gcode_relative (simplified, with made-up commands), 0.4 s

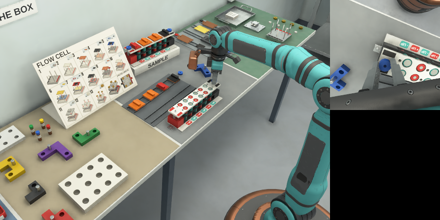R 646 9 95, -1 0 -100, -77 63 1, 24. Camera -273 859 1030, 62 -40 -68, -51 -86 3

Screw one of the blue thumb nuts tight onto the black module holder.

G91 G1 X-0.7 Y-0.5 Z-0.4 A-0.3 B-0.3 C-15.7 S13.6
